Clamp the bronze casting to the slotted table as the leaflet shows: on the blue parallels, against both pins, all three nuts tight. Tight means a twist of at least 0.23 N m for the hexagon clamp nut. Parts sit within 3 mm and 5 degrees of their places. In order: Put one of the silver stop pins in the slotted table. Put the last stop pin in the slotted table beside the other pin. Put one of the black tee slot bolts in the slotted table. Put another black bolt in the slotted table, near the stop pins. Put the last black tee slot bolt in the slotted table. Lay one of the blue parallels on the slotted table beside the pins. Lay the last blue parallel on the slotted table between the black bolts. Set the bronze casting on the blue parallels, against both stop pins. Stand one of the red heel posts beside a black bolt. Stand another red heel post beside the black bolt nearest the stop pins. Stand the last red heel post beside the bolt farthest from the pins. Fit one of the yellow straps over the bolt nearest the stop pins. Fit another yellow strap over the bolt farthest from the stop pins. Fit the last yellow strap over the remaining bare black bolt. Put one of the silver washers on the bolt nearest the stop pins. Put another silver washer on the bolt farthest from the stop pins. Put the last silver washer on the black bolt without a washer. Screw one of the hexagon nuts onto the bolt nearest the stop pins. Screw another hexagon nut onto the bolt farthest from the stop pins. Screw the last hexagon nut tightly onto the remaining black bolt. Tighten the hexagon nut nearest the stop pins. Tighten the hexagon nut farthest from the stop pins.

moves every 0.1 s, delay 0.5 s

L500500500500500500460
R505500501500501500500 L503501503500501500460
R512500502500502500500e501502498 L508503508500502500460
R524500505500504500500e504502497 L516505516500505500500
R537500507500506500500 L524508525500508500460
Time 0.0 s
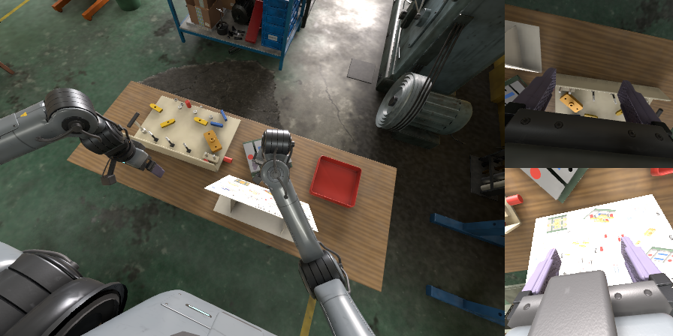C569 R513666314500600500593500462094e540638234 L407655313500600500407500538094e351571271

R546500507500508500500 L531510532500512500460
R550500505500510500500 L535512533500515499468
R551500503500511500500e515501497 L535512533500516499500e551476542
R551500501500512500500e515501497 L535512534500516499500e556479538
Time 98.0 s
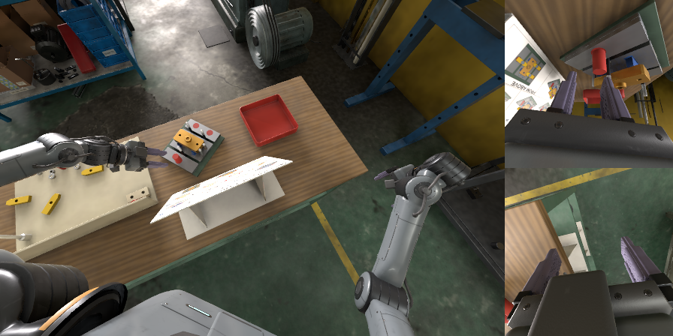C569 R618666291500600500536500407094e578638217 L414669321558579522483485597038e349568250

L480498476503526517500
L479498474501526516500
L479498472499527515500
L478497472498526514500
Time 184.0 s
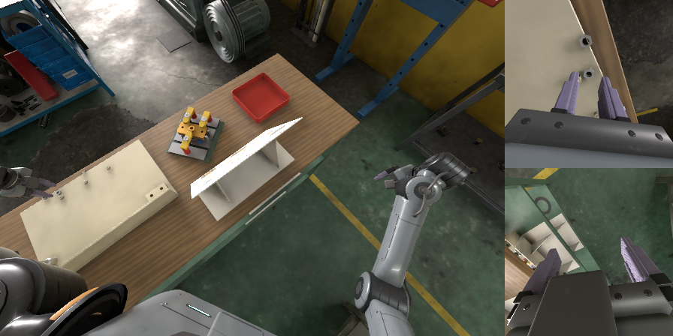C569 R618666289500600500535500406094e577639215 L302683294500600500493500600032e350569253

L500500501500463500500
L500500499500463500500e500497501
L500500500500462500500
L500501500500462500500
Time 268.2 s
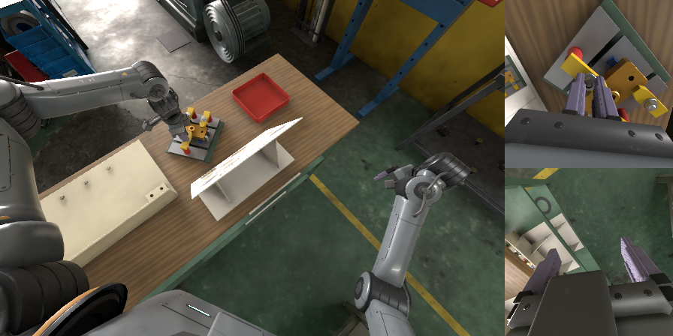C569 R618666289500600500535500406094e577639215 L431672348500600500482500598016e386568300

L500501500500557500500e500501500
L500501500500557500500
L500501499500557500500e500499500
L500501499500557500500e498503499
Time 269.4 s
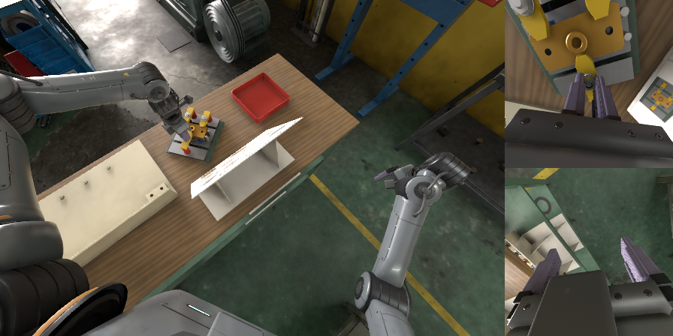C569 R618666289500600500535500406094e577638215 L431672348500600500565500424016e388565301

L500500500500533500500e505494502
L500500499500511500500
hold
hold
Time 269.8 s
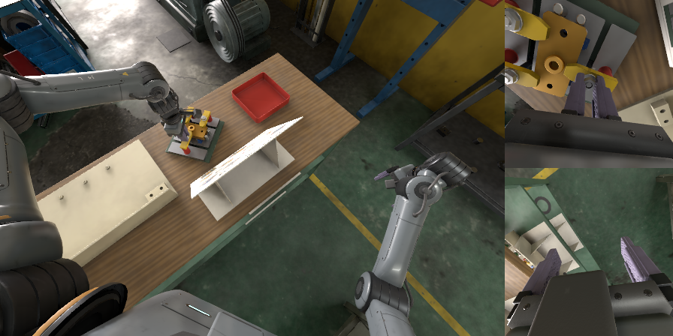C569 R622668291500600500535500407094e582641217 L435674350500600501484501401016e392566303

L500500500499500500510
L500500500499500500509
L500500500500500500500
hold
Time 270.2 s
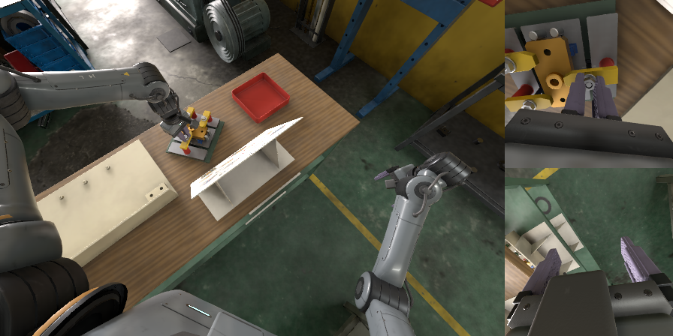C569 R618666289500600500535500406094e578638215 L431672348500600500446500416016e389562302

L500500500
hold
L500500500500487500500
L500500500500464500500
L500500500500448500500
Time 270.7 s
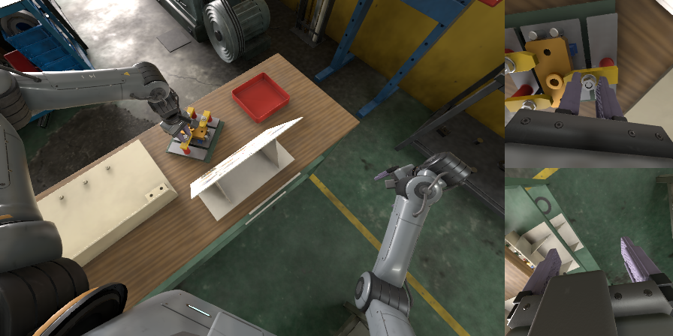C569 R618666289500600500535500406094e578638215 L431672348500600500446500416025e389562302

L500500499500444500500
L500500500500443500500e497507499
L500500500500443500500
L501500500500444500500
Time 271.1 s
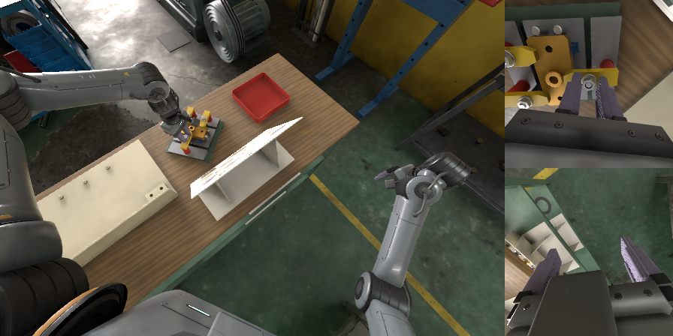C569 R618666289500600500535500406094e578638215 L431672348500600500453500412025e389562302

L500501500500443500500e498506498
L500500500500443500500
L500500500500443500500
L500501500500443500500
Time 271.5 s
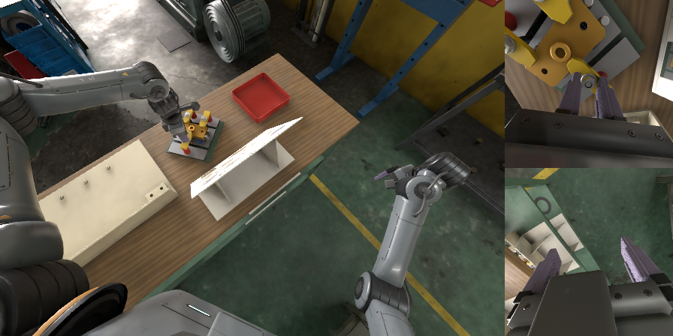C569 R618666289500600500535500406094e578638215 L431672348500600500544500410025e387566301

L500500500500443500500e498503498
L500499500500443500500
L500499500500443500500
L500501500500443500500
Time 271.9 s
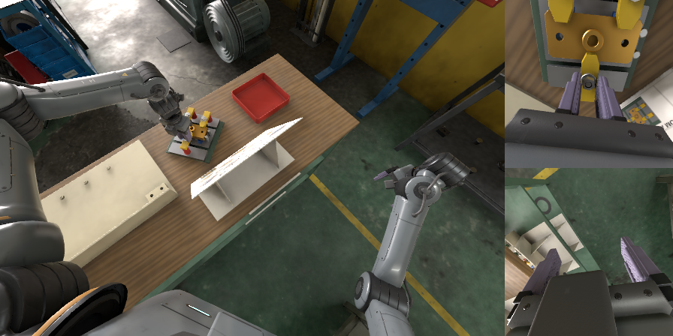C569 R618666289500600500535500406094e577639215 L431673348500600500594500465025e386570300

L500501500500444500500
L500500500500444500500
L500500500500443500500e500504500
L500500500500443500500
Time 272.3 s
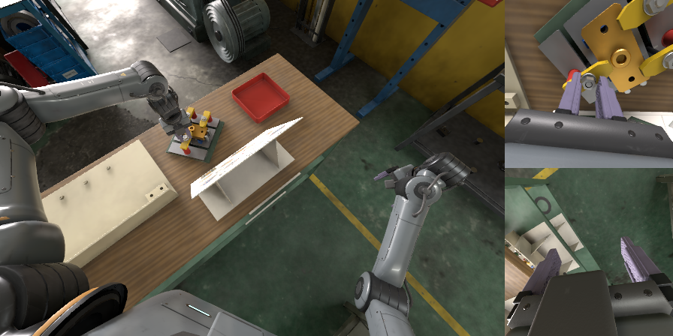C569 R618666289500600500535500406094e577639215 L431672348500600500587500549025e385572300

L501500500500443500500
L500500500500443500500
L500500500500443500500e500502500
L500500500500443500500
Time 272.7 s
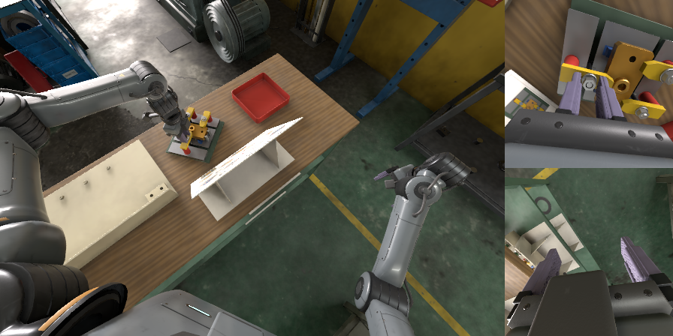C569 R618666289500600500535500406094e577638215 L431673348500600500508500600025e384575299

L500500500500443500500
L500500500500456500500
L500500500500480500500
hold
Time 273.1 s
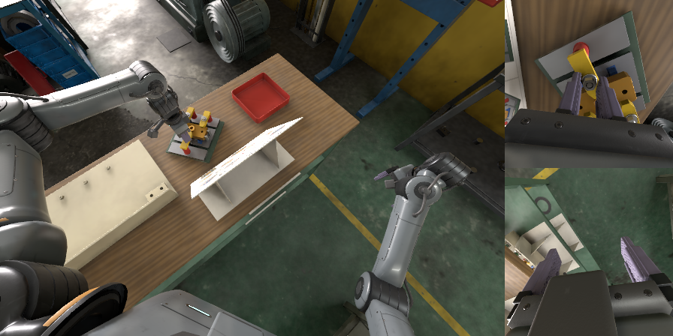C569 R618666289500600500535500406094e577639215 L431672348500600500428500570025e384578298

L500500500500500500500
hold
L500500500500500500475
hold
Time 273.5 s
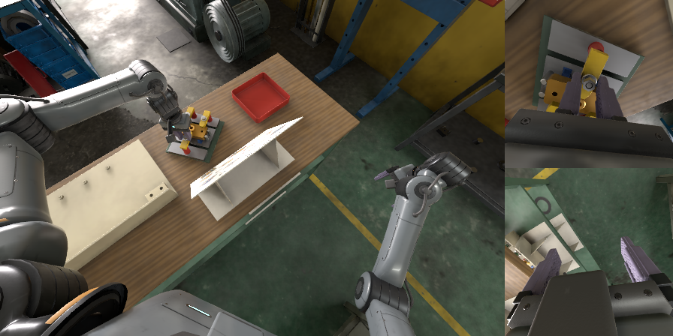C569 R618666289500600500535500406094e578638215 L431672348500600500400500505025e384579298

hold
hold
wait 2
L500500500500513500500
L500500500500536500500
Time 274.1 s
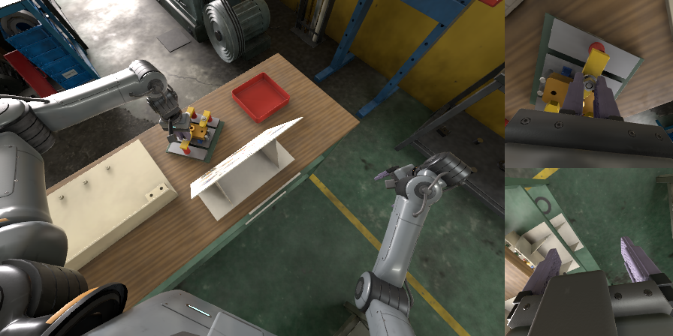C569 R618666289500600500535500406094e578638215 L431672347500600500400500504017e384579298

L500500500500552500500
L500500500500556500500e501491502
L500500500500556500500
L500500501500557500500
L500500500500557500500
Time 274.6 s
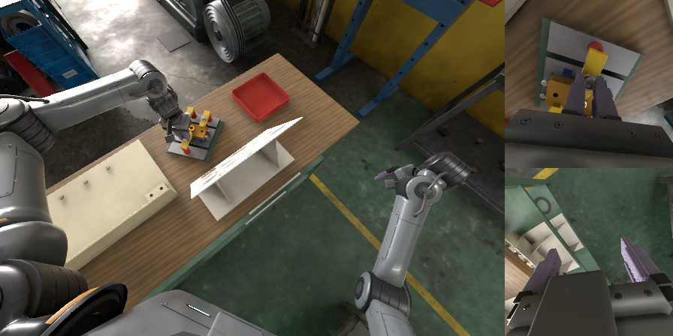C569 R618666289500600500535500406094e578638215 L431672347500600500402500520016e384579298

L500500500500557500500
L500500500500557500500
L500500500500557500500e501492501
L500500500500557500500
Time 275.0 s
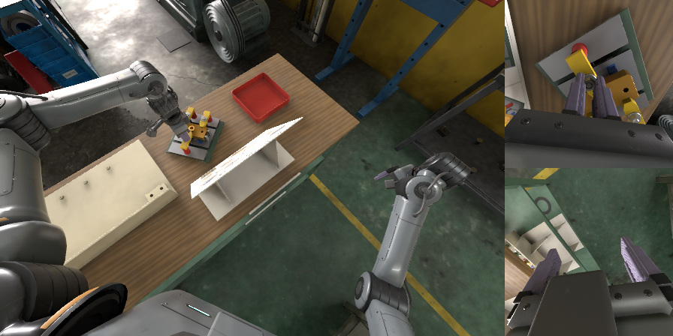C569 R618666289500600500535500406094e577638215 L431673348500600500451500587016e384576298

L500500500500557500500
L500500500500557500500
L500500500500557500500e503491503
L500500500500557500500
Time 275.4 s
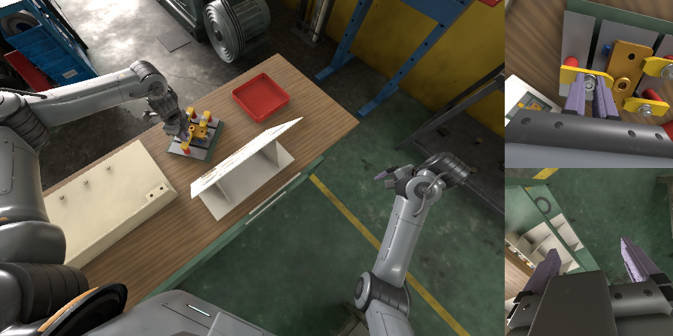C569 R618666289500600500535500406094e577638215 L431673348500600500536500593016e384575299

L500500500500557500500
L500500500500556500500
L500500500500556500500
L500500500500557500500
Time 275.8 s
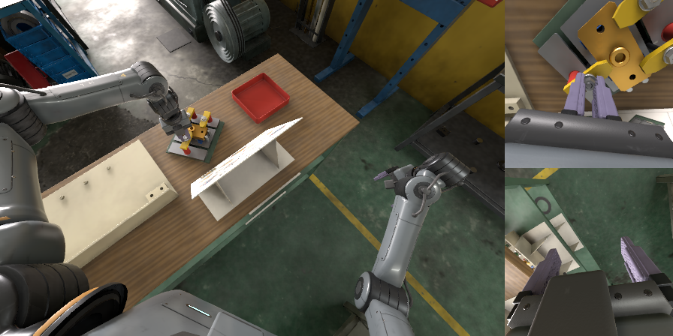C569 R618666289500600500535500406094e577639215 L431673348500600500590500543016e385573299

L500500500500557500500e503491503
L500500500500557500500
L500500499500557500500
L500500499500557500500
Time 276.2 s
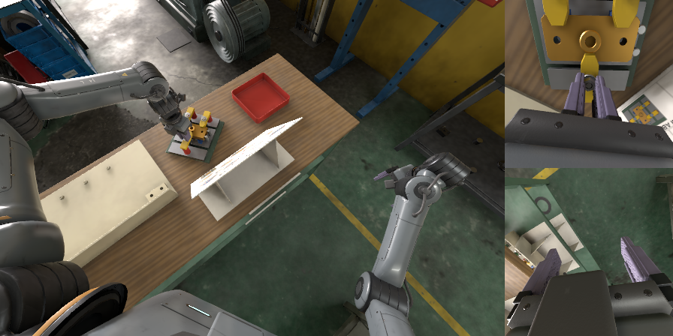C569 R618666289500600500535500406094e577639215 L431673348500600500586500449016e386569300

L500500500500557500500e504491502
L500500500500544500500
L500500500500521500500
hold
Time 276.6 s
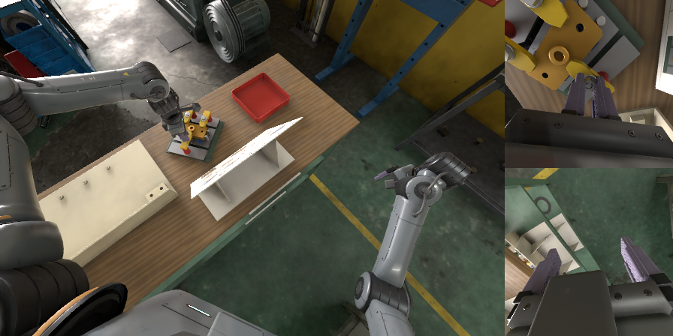C569 R618666289500600500535500406094e577638215 L431673348500600500516500401016e388566301

hold
L500500500500499500510
L500500500500499500509
L500500500500500500500
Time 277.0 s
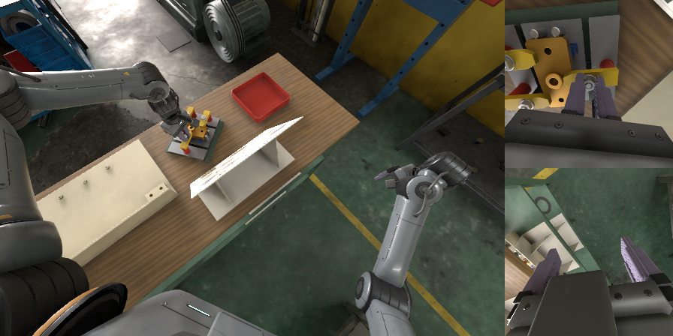C569 R622667291500600500535500407094e582641217 L435674349500600500447500415016e393564304

hold
hold
hold
L500500500500496500500
L500500500500476500500
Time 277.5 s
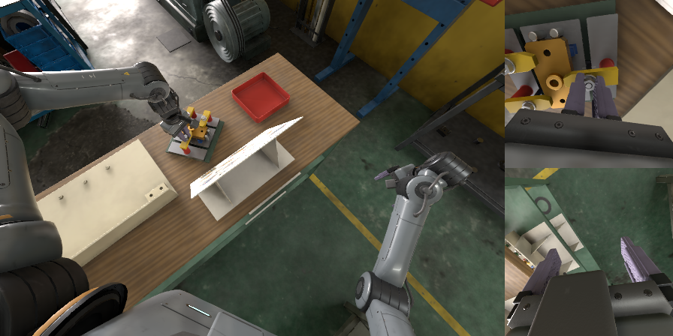C569 R622667291500600500535500407094e582641217 L435674350500600500447500415016e393564304

L500500500500454500500
L500500500500445500500e496505499
L500500500500443500500
L500500501500443500500
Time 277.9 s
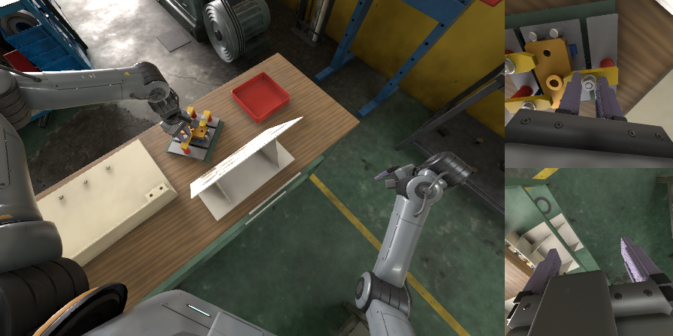C569 R622668291500600500535500407094e582641217 L435674350500600500447500415025e393564304

L499501500500443500500
L500500500500443500500
L500500500500443500500
L500500500500444500500e499504500
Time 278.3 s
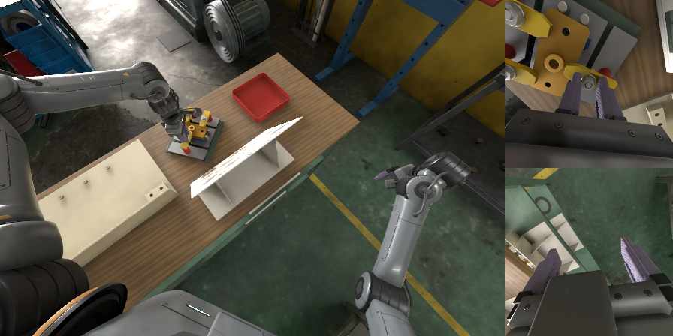C569 R618665289500600500535500406094e578638215 L431672348500600500512500401025e388564301

L500500500500444500500
L500499500500443500500
L500500499500443500500
L500500500500443500500
